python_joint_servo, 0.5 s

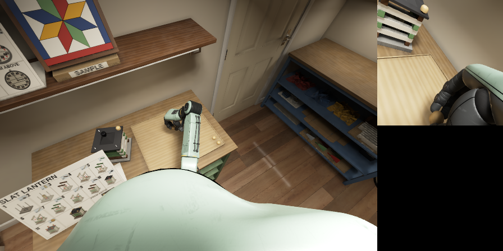R joints 23 18 87 32 -87 -61, 622 -106 128, 1 -1 -100, 76 65 0, 17, tips 19 37 149, 31 72 150, 8 73 150, -13 50 68. Torso joints 818. Base. Camera 97 -23 936, 52 -18 -83, -33 -95 0
arm.servo_j([0.408, 0.314, 1.514, 0.566, -1.511, -1.065])
arm.gripper.move(0.017)
arm.move_thumb(0.019, 0.037, 0.149)
arm.move_index(0.031, 0.072, 0.150)
arm.move_middle(0.008, 0.073, 0.150)
arm.move_ring(-0.013, 0.050, 0.068)
torso.move(0.818)
base.move(0.000, 0.000, 0.000)

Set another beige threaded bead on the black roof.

arm.servo_j([0.217, 0.319, 1.601, 0.618, -1.687, -1.144])
arm.gripper.move(0.002)
arm.move_thumb(0.021, 0.045, 0.147)
arm.move_index(0.030, 0.067, 0.149)
arm.move_middle(0.008, 0.070, 0.149)
arm.move_ring(-0.013, 0.052, 0.067)
